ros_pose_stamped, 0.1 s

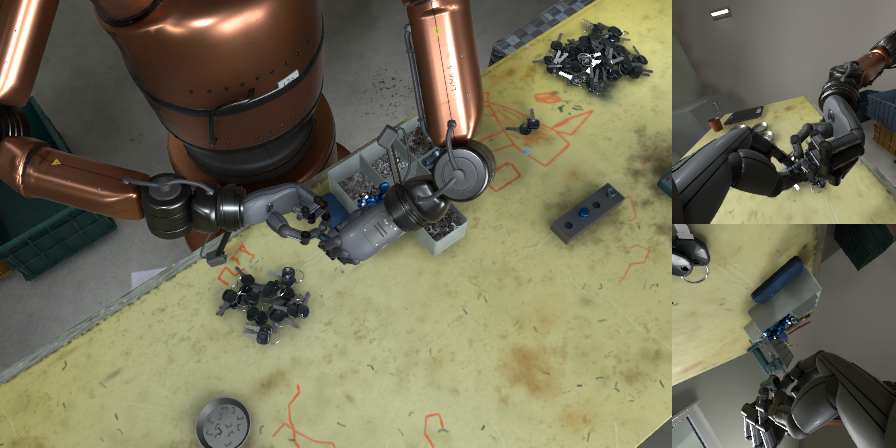R 533 -39 143, 89 45 -1, -44 88 -17, 0, tips 14 32 90, 16 46 91, 5 37 61, -9 34 54. L 541 -36 133, -50 -33 -80, -42 90 -11, 0, tips 13 -31 105, 13 -50 106, 6 -37 57, -8 -35 50. Camera 918 -171 913, -44 17 -88, 46 89 -6
right_pose: {position: {x: 0.5331, y: -0.0391, z: 0.1425}, orientation: {x: -0.222, y: 0.676, z: 0.102, w: 0.696}}
right_gripper: {position: 0.0000}
right_thumb: {thumb_x: 0.0142, thumb_y: 0.0318, thumb_z: 0.0902}
right_index: {index_x: 0.0157, index_y: 0.0456, index_z: 0.0913}
right_middle: {middle_x: 0.0055, middle_y: 0.0369, middle_z: 0.0605}
right_ring: {ring_x: -0.0085, ring_y: 0.0337, ring_z: 0.0540}
left_pose: {position: {x: 0.5413, y: -0.0363, z: 0.1329}, orientation: {x: 0.190, y: -0.928, z: 0.120, w: 0.296}}
left_gripper: {position: 0.0002}
left_thumb: {thumb_x: 0.0133, thumb_y: -0.0305, thumb_z: 0.1047}
left_index: {index_x: 0.0130, index_y: -0.0501, index_z: 0.1057}
left_middle: {middle_x: 0.0056, middle_y: -0.0366, middle_z: 0.0568}
left_ring: {ring_x: -0.0084, ring_y: -0.0348, ring_z: 0.0500}

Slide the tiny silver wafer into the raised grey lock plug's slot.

right_pose: {position: {x: 0.5333, y: -0.0390, z: 0.1426}, orientation: {x: -0.224, y: 0.692, z: 0.097, w: 0.679}}
right_thumb: {thumb_x: 0.0143, thumb_y: 0.0326, thumb_z: 0.0899}
right_index: {index_x: 0.0157, index_y: 0.0448, index_z: 0.0909}
right_middle: {middle_x: 0.0054, middle_y: 0.0367, middle_z: 0.0610}
right_ring: {ring_x: -0.0085, ring_y: 0.0337, ring_z: 0.0545}
left_gripper: {position: 0.0004}
left_thumb: {thumb_x: 0.0143, thumb_y: -0.0353, thumb_z: 0.1031}
left_index: {index_x: 0.0136, index_y: -0.0452, index_z: 0.1044}
left_middle: {middle_x: 0.0055, middle_y: -0.0366, middle_z: 0.0569}
left_ring: {ring_x: -0.0085, ring_y: -0.0352, ring_z: 0.0495}
